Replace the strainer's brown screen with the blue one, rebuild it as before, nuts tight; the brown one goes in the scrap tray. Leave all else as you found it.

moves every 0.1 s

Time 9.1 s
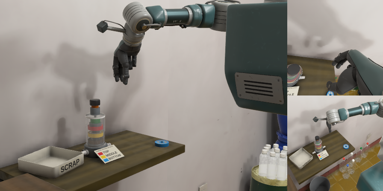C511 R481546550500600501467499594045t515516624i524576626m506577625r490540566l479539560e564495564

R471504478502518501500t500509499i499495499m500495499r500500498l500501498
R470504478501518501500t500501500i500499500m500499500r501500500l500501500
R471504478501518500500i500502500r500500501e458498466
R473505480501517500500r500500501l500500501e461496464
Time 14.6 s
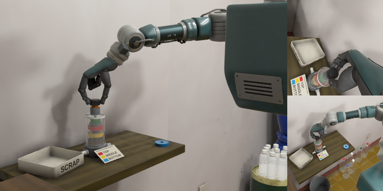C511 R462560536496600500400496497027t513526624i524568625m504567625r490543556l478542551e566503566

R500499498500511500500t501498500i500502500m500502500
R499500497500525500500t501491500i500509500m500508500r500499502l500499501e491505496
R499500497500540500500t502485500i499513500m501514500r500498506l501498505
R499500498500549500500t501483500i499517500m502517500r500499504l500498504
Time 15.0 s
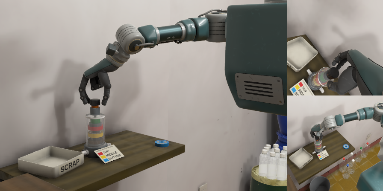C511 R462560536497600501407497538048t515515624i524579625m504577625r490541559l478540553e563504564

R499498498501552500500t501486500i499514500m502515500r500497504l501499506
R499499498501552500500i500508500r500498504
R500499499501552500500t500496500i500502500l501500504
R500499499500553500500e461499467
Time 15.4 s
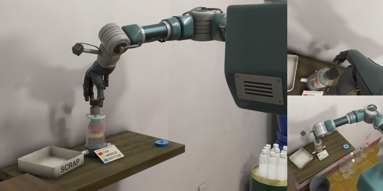C511 R462560536498600502457497590070t515504624i524589625m506589625r490539564l479539558e548502555

R500499499500551500500r500500502
R500499498501540500500r500501501
R500500499501526500500t500503500i500498500m500498500r500501502e482511481
R493500509498513500500t500506500r500501501
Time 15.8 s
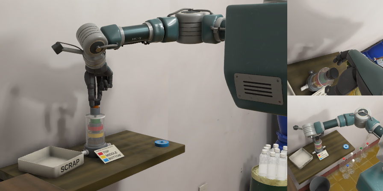C511 R462560536499600503505497600068t515505624i524588625m506588625r490540566l479540559e537504544

R486501520496505500500t500510500i500496500m500496500r500500499l500500499
R486501527495501500500t500506500i500498500m500498500r500500499
R494501526494499500500t500499500i500501500m500501500l500499500
R505500512t500493500i500503500m500503500r500500501
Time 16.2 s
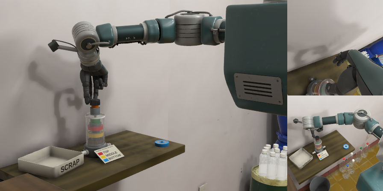C511 R457561546500600495507505600061t515511624i524587625m506587625r490540565l479539559e536505543

R514500495t500492500i500503500
R518500488t499494500
R520500491500500500500t494494500
R519500501t491498500
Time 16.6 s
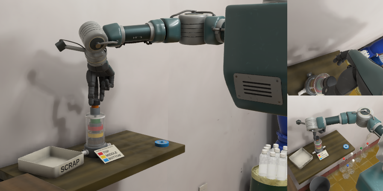C511 R463561542499600494507506600074t519500624i524589625m506589625r490540566l478539559e540505548

R516500511t491502500
R509500518t493505500
R501500520t497508501
R492499516t502509501
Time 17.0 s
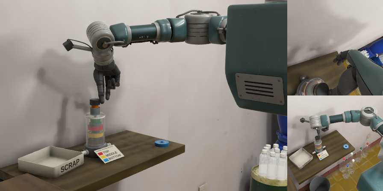C511 R466561549500600494507506600073t506500623i524589625m506589625r490540566l478539559e544505552

R485499509t506509501
R482499498t508506501
R483500489t510502501
R489500482t509497501
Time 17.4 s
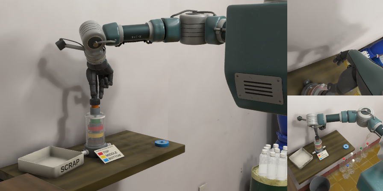C511 R460561550500600494507506600060t514514625i524589625m506589625r490540566l478539559e540505548

R497500478t507492500
R507500479t503489500
R515501483t497488499e505504506
R519500494t493490499e510505511
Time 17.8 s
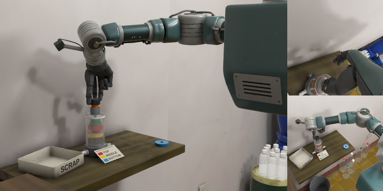C511 R462561542499600494507506600071t524503624i524589625m506589625r490540566l478539559e539505547

R519500505t491494499
R513500514t491499500
R507500519t492504500
R497499520t496507500
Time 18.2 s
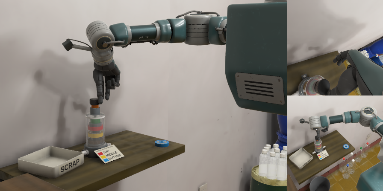C511 R467560547500600494507506600077t508497623i524589625m506589625r490540566l478539559e544506551

R489499516t502509501
R483499505t506507501
R482499494t508504501i500498500m500498500
R486499484t508502501
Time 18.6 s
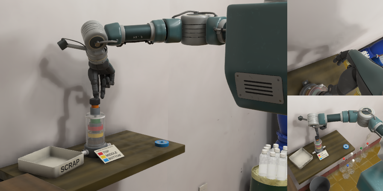C511 R461560551500600494507506600061t510513624i524588625m506588625r490540566l478539559e541506549

R492499477t506504501i500494500m500494500r500501499l500501499
R499500477501500500500t503509499i500490500m500490499r500500497l501500497
R503501480502500500500t498494500i500499500m500498500r500500501l500500501
R507501485t495490500i500500499m501500500r500500501
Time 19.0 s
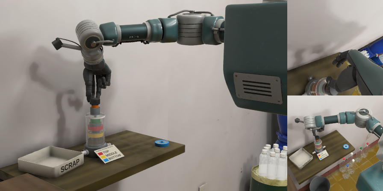C511 R459560545499600495508505600039t522526623i524581626m506580625r490540564l479539558e538505546

R508500487503499499500i500498500m500498501r500500502l500500502
R510500489503499499500t489488501
R510499491503499499500t488497500i500498500m500498500
R509500493503499499500t492501500i500499500m500499500
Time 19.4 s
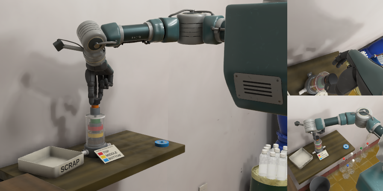C511 R462559540500600499507501600055t517510624i524579625m506579625r490540566l478539560e538505546

R506500493503500500500t497509500i500498500m500498500r500500499
R501499489503500500500t499515499i500495500m500495499r500500497l501501498
R497499486503500500500t500521497i499492499m500492498l501500497e492495490
R496499488t500520496i499492499m500492498r500500497l501500497
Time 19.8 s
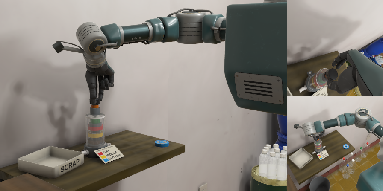C511 R462560536500600503507497600034t515524623i523573625m506573624r490540563l479539557e537504544

Rt501518496i499491499m500491498r500500497l501500497
Rt500494502i501501501m500502502r500500502l500500502
R501498501500500500500t501490502i501503501r500500502l500500502
Rt501496501i501502500m500502501r500500504l500500503
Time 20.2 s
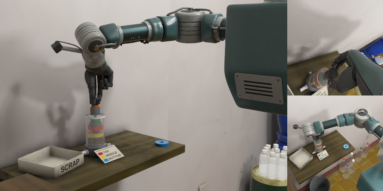C511 R462559536500600503507497600036t515522624i524572625m506573625r490540564l479539558e536503543

R501499499500503500500t501509498i500495499m500495499r500501500l500500501
R501500498500505500500t501519495i499491498m500491497r500501498l500500498
R500500498500496500500t500499500i500497500m500497500r500500501l500500501
R500500499500481500500t500498501i500502501m500501501
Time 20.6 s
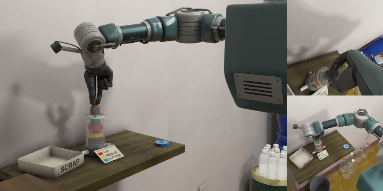C511 R462559535500600503505497600028t515526623i523568625m506568625r490540564l479539558e536503543

R501499500500466500500t501505500i500498500m500498500r500500501l500500501
R501499499500458499500t501515497i499495499m500494498r500500497l500500497
R502499499500455500500l501500497
R501499499500454500500t500514496i499495499m500494498r500500497
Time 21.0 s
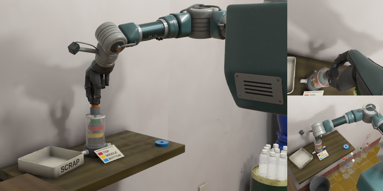C511 R462559535499600503456497590025t516528624i523568625m506568625r490540563l479539557e546500553

R501498500500453500500t500515495i500494498m500493497r500500497l501501498
R501498500500453500500t500516495m500492497l501501498
R500497500500453500500t500518495i499492498m500490497r500500497l500500498
R500497499500454500500t500517495r500500497l500500498
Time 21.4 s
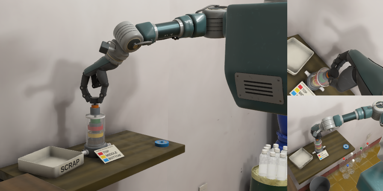C511 R462558536497600502407497535024t516528624i524567624m506568625r491540560l479540554e560500563

R500498499499458500500
R500498499499464501500r499501498l500501498
R499498499500477501500
hold
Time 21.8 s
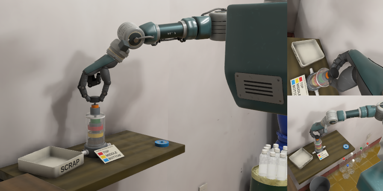C511 R462558536496600500400496494024t516528624i523567625m506568625r490541557l479541552e566503566

Rr500501499l500501499
hold
hold
Rr500501499
R500496499
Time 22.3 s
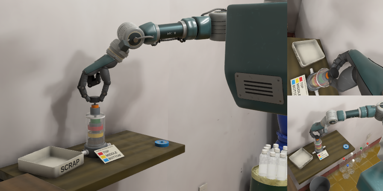C511 R462558536496600500400496493024t516528624i523567625m506568625r490542556l478541551e566503566

R500487499
R504483500500502500500
R511489502500508500500
R518500505500513500500
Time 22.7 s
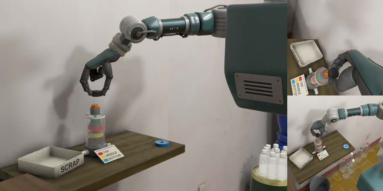C511 R465553537496600500400496501024t516528624i523567625m506568625r490542556l478541551e568500567

R522510507500517500500
R523517507499518500500
R523520506500519499500
R522522506500519499500
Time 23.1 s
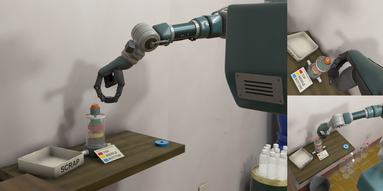C511 R474560540497600501404497526024t516528624i523567625m506568625r490542556l478541551e574501569

R520524505500519500500
R518527505500519500500
R515530504500518499500
R511529503500518500500
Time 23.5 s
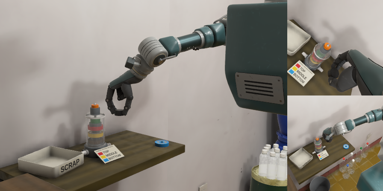C511 R481572543497600501414497551024t516528624i523567625m506568625r490542556l478541551e576507570

R507526501501519500500
R505524499501519500500
R504523499501518500500
R504525500500518500500
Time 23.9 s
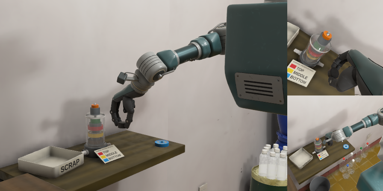C511 R483582544497600502431496572024t516528624i523567625m506568625r490542556l478541551e572514569

R503526500500519499500
R502527499500519499500
R501527499501517500500
R501524499501515500500
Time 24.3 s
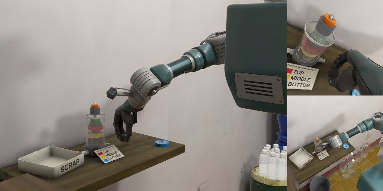C511 R484592544498600503449497586024t516528624i523567625m506568625r490542556l478541551e566521565

R501518499500511500500
R500510499500507500500
R500504499
hold
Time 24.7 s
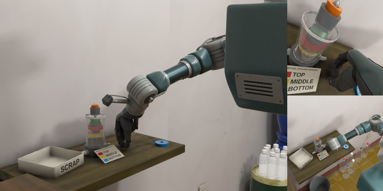C511 R484597544499600503459497591024t516528624i523567625m506568625r490542556l478541551e563525563

hold
R500503498
R500506498
R500508499
R500506499t500513497i500495499m499492498r500501500
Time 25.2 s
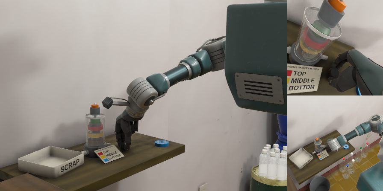C511 R484599544499600503459497591024t516528624i523567625m506568625r490542556l478541551e563526563

R500504499t500504499i500498500m500497499
R500502499t500499500i500501500m500501500r500499500
Rt500499500r500499500
Rt500499500i500502500m500502500
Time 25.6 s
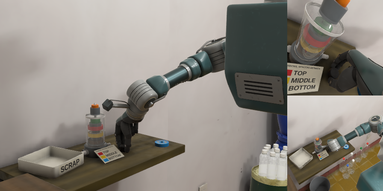C511 R484601544499600503459497591028t515526624i524568625m506569625r490542556l478541551e563527563

Rt500498500i500503500m500503500
Rt500498500m500503500
hold
R500498498i500499500
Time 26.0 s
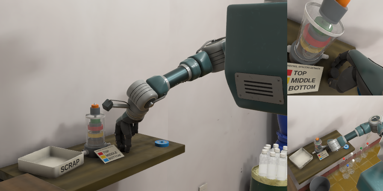C511 R484601544499600503459497591032t515525624i524571625m506572625r490542556l478541551e563527563

R500490498
R500480498t500496500i500501500m500501500r500499502l500499501
R499466499t500495500i500504500m500503500r500499504l501497503
R497456498t500495500i500505500l500498505
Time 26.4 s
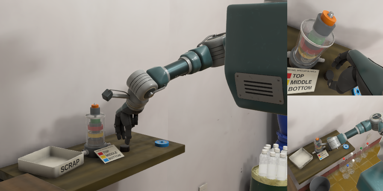C511 R484591544499600503459497591038t515521624i524573625m506574625r490541559l479539553e563523564

R493449497r500499506
R490448494500498500500l500500502
R487454493500492500500r500500504l501500502
R486462493500486500500r500500502
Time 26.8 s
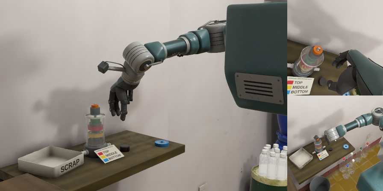C511 R480571542498600503452497588041t515519624i524575625m506575625r490540564l479539557e562512564

R485469493500483500500r500500502
R482472492500482500500l500500502
R479476491500481500500
R478479490500481500500
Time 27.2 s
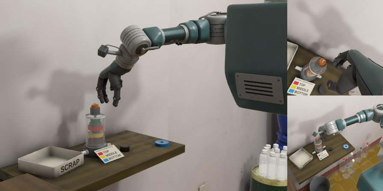C511 R472560539498600502431497572041t515519624i524575625m506575625r490540566l479539559e562506564

R478481490500482500500
R479482491500482501500
R482487492500483501500
R486493493500484501500
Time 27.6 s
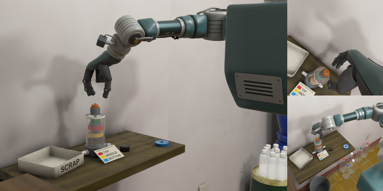C511 R464554536497600502415497553041t515519624i524575625m506575625r490540566l479539559e560503563

R491500495501488500500
R495505497500492500500
R498505498500496500500
hold
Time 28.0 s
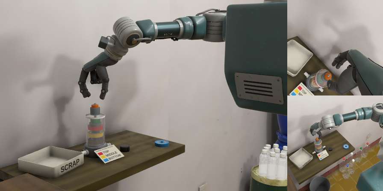C511 R462555536497600501410497544041t515519624i524575625m506575625r490540566l479539559e560504563

hold
hold
R501507498
R501515499
R501521499
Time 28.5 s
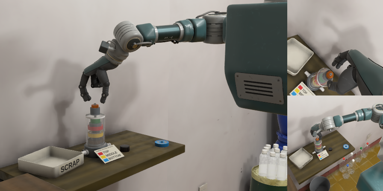C511 R462559536497600501410497544041t515519624i524575625m506575625r490540566l479539559e560505563

R500520499
R500517498
R500512498t500502500i500498500m500497500
R500506498t500508500i500493500m500492500
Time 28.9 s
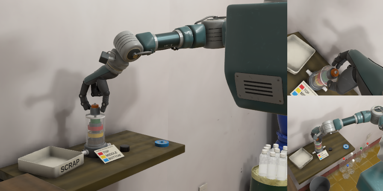C511 R462566536497600502410497544039t515520624i524574625m506574625r490540566l479539559e560509563

R500503499t500511500i500489500m500489500
Rt500502500i500500501m500499500
Rt500509498i500497499m500496498r500501498l500500499
Rt501515496i499495498m500494497r500500497l501500497
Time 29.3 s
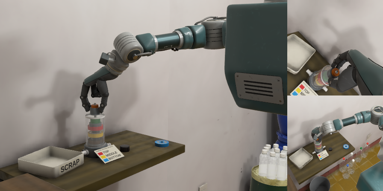C511 R462566536497600501410497544026t515528624i524568625m506568625r490540565l479539559e560510563

Rt501519495i499490498m500490497
Rt501513497i499494499m500492498r500500497
Rt501514496i499494499r500500497l501500498
Rl500500498
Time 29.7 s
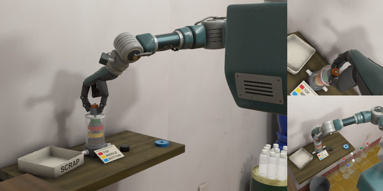C511 R462566536497600501410497544023t515529624i523567625m506567625r491540561l479539556e560510563

Rm499492497r499500497l500500498
R500498498t501515495i499493498l500500498
R500490498t501517495i499492498m500490497r500501497l500501498
R500479498l500501498
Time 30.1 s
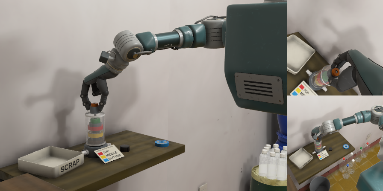C511 R462565536497600501410497544023t516529623i523567625m506567625r490540559l479539553e560509563

R500464499r500501498
R500454499
R500447498t501519494i499491498m499490496r499501499l500501499
R500445498t501520494m499489496
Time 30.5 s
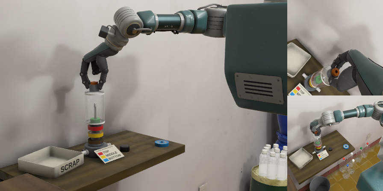C511 R462545536497600502410496544023t515529624i524566625m506567625r490541557l478541552e561500563

R499443498r500501499l500501499
R500444498r500502499l500501499
R502445498
R507452500
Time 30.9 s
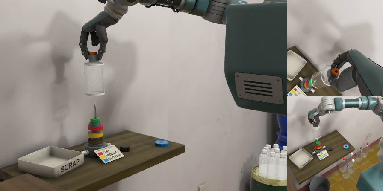C511 R463522536497600502410496544022t515529624i524566625m506567625r490543556l478542551e561489561

R522479504500499500500
R537509508500498500500
R546527511
R546530511500498500500
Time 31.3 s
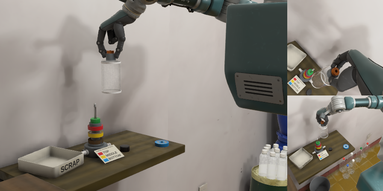C511 R478526540496600502409496542022t515529624i524566625m506567625r490543556l478542551e573489567

R544532509
R541535507500498499500
R536540506499498499500
R531544506500497499500
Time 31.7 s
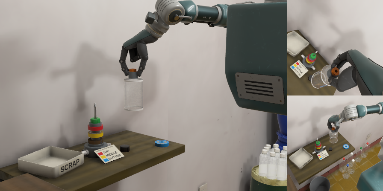C511 R494541544497600501408496539022t515529624i524566625m506567625r490543556l478542551e590498573

R524549505
R518551503500498500500
R512550501500498500500
R507547500500498500500
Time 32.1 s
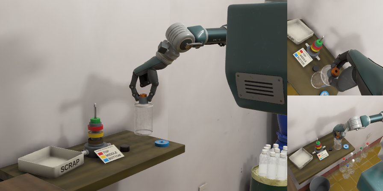C511 R501562546497600501407496536022t515529624i524566625m506567625r490543556l478542551e599509574

R503537499
R501525499500499500500
R500511499
hold
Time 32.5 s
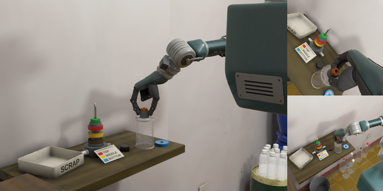C511 R501571546497600501406496535022t515529624i524566625m506567625r490543556l478542551e600515574

hold
R500499498
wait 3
Ri498490497
R499499498
hold
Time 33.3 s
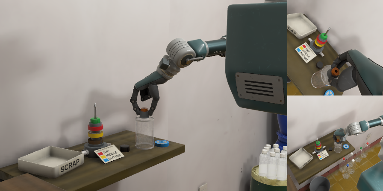C511 R501571546497600501407496535022t515529624i523566625m506567625r490543556l478542551e600515574

R500499498
R500501498
R500504498
R500507498
R501508499
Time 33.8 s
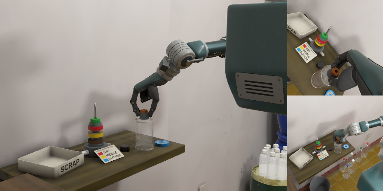C511 R501572545496600501407496535022t515529624i523566625m506567625r490543556l478542551e600516574

R500506499t500510497i499495499m500494498
R500503499t499500500i500499500m500499500
Rt500499500i500501500m500501500
Rt500499500i500502500m500502500
